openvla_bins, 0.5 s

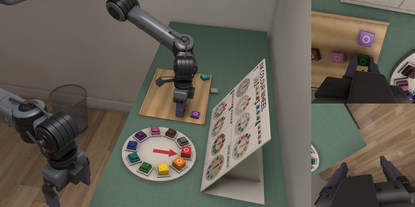R -211 225 823, -2 79 61, -53 51 -68, 94. L 98 30 1309, -2 79 61, -26 59 -77, 32. Base. Camera 1641, 2 -79 -61

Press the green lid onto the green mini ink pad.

128 128 128 128 128 128 255 127 116 116 128 128 128 55 128 128 128
